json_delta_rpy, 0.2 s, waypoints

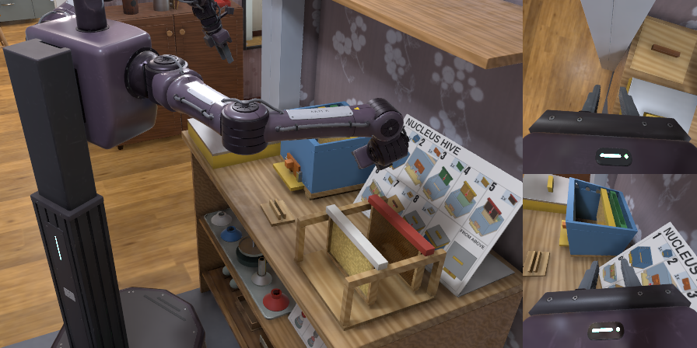R 359 -638 233, 69 47 -55, 70 -61 36, 40. L 687 91 236, 38 -14 -92, -34 -94 0, 34. Base. Camera -763 -1086 900, 69 49 -53, 58 -82 1

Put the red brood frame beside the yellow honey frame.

{"right": {"position": {"x": -29.0, "y": -33.0, "z": -3.8}, "rotation": {"roll": -4.2, "pitch": 5.9, "yaw": -1.0}}, "left": {"position": {"x": 0.2, "y": 0.0, "z": 0.0}, "rotation": {"roll": 0.1, "pitch": 0.0, "yaw": 0.0}}}
